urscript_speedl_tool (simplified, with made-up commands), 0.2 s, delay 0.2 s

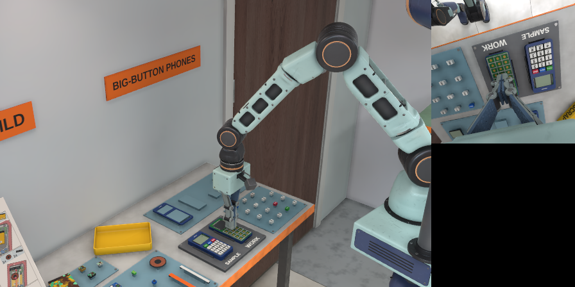R 46 858 1223, 0 100 1, -63 1 -78, 0. Base. Camera 898, 0 44 90, 100 0 0

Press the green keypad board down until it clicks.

speedl(in_tool([0.003, 0.001, 0.056, 0.00, 0.00, 0.00]), a=5)
rq_move(255)
set_base([0.000, 0.000, 0.00])
